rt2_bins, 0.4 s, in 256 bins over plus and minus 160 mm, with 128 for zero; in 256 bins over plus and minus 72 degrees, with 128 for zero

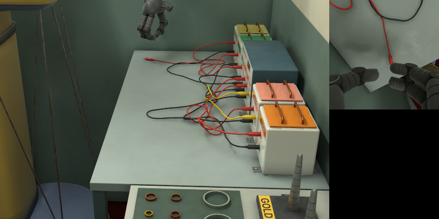R 469 238 97, -5 3 -100, -57 -82 0, 19, tips 0 -21 158, 15 20 160, -15 20 160. Base. Camera 604 -1704 682, -4 90 -43, 100 5 0

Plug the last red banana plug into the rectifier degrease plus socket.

0 100 123 98 128 128 153 223 128 128 128 128 128 128 128 128 128 128 128 128
